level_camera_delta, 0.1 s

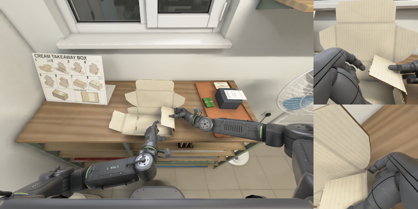R 84 568 388, -97 23 11, 19 39 90, 50, tips 21 -4 104, 13 80 106, 5 37 57, -8 35 51, -18 34 46. L 23 534 267, 54 65 53, 44 32 -84, 48, tips 13 2 104, 13 -81 105, 5 -36 62, -8 -34 56, -18 -33 50. Base. Head 0 52. Camera 1405, 0 78 62, 100 0 0

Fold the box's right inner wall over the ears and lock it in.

R501502500501500499496t492504501i500498500m500500501r500499502l501500501 L506517491519485499499t500500500i500500500m500500500r500499499l500500500 B500500500
